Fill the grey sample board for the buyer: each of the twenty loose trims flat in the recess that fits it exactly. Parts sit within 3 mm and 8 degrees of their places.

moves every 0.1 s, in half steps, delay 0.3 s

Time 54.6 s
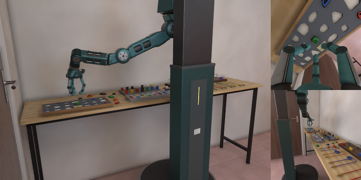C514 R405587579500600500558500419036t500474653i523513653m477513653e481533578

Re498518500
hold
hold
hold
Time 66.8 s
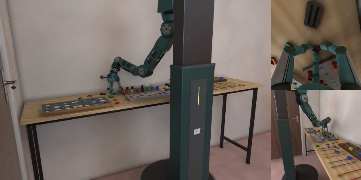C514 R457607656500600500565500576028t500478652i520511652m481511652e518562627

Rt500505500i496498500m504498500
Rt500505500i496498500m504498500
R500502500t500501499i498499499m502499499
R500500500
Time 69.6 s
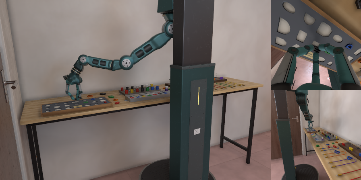C514 R404594582500600500592500539019t500484652i516509652m484509652e486542590

R494530498500502500500i498500499
R496528500i498500500m502499499
R498522500i498500500
R500516500i498500500
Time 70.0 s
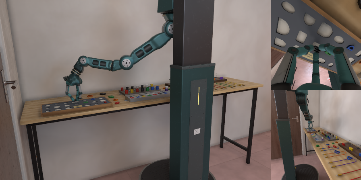C514 R403598581500600500592500538019t500484652i516509652m484509652e486541590

R500508500i497499499
Ri497499499
Ri497500499
Ri498500499
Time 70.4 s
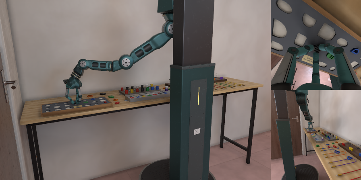C514 R403601581500600500593500538019t500484652i516509652m485509652e486541590

Ri498500499
Rt500500501m501500499
Rt500499500i499500500m501500500
Ri501500500m499500500
Rt500498499i502501500m499501500
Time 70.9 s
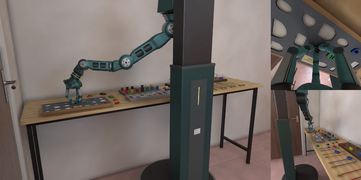C514 R403601581500600500593500538019t500484652i516509652m485509652e486541590

Rt500498500i502501500m498501500
Rt500497500i503502500m497502500
Rt500493500i506503500m494503500
Rt500491500i507504500m493504500
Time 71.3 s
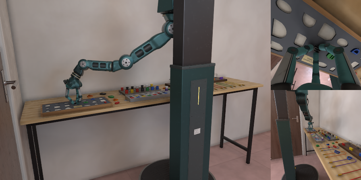C514 R403601581500600500593500538021t500482652i517510652m483510652e486541590

Ri505503500
hold
hold
hold
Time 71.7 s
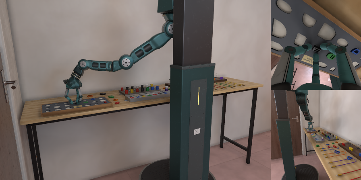C514 R403601581500600500593500538036t500474652i523513652m478513652e486541590

R502494502500498500500
R504474504498496502500
R511458513499488508500
R526454530501470518500
R543460545506452526500
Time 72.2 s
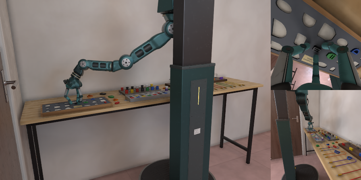C514 R403600582500600500592500539040t500472652i525514652m476514652e486542591

R556466562510440531500
R563472572514436535500
R567480578522434537500
R567484580530434536500
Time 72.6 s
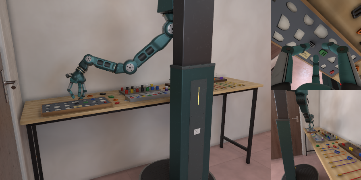C514 R409591588485599500579512560040t500472652i525514652m476514652e497555597

R569488582538438534500
R570492586544442533500
R572494590552446529500
R574496595558452526500
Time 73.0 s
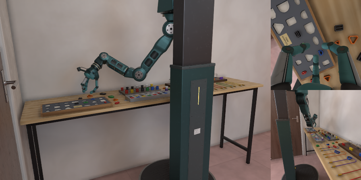C514 R422587604459591504540514591040t500472652i525514652m476514652e513566604

R577496599564458522500
R579496603569464518500
R583494605573472511500
R587496607574480503500
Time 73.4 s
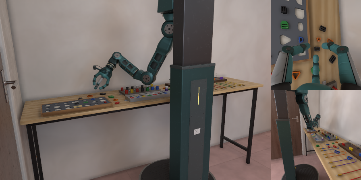C514 R436585623437576517505482598040t500472652i525514652m476514652e527572607

R591496604572486495500
R595498600567492488500
R600498596561498480500
R604500591556504472500
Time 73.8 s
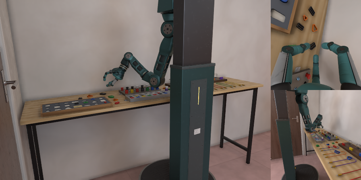C514 R454583645427557537490436577040t500472652i525514652m475514652e540577605

R610500585552506467500
R613500579546508463500
R619500574539510459500
R621500568533512456500
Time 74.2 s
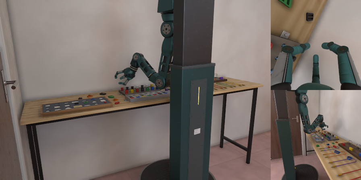C514 R474582665433547557477413544040t500472652i525514652m475514652e548578601

R622500562529512452500
R626500556523512448500
R629502548515512447500
R633502541508512445500
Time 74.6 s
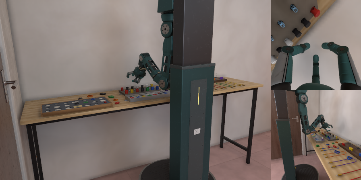C514 R499582679450547573454414523040t500472652i525514652m475514652e552579599

R634504533500508444500
R636504527492506442500
R635508517482502443500
R637510509472498444500
